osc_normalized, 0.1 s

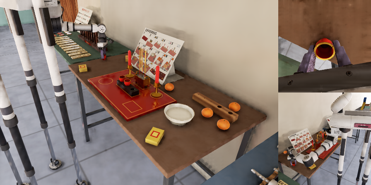R 706 107 32, -1 0 -100, -90 -44 1, 38. Base. Camera -406 -1113 631, 69 53 -50, 61 -79 1

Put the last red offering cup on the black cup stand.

[0.001, 0.000, 0.049, 0.000, 0.000, 0.000, 0.49, 0.000, 0.000, 0.000]
